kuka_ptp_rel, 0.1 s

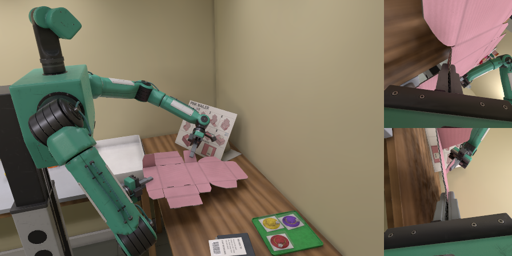R joints 28 24 -109 109 -74 -75 12, 338 61 105, 86 51 -1, 1 1 100, 3. L joints 71 36 -103 62 139 -81 0, 575 206 115, -51 -62 -60, 4 -71 70, 2. Torso joints 776. Base. Camera 252 -1091 807, 23 90 -37, 96 -27 -5

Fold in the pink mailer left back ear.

R: PTP_REL {A1 0.42, A2 0.59, A3 1.05, A4 2.60, A5 5.68, A6 1.14, A7 -1.25}
R: GRIP(0.0)
L: PTP_REL {A1 1.74, A2 1.53, A3 -1.10, A4 4.61, A5 -3.41, A6 4.26, A7 2.12}
L: GRIP(0.4)
SET_torso({t1 -2.1})
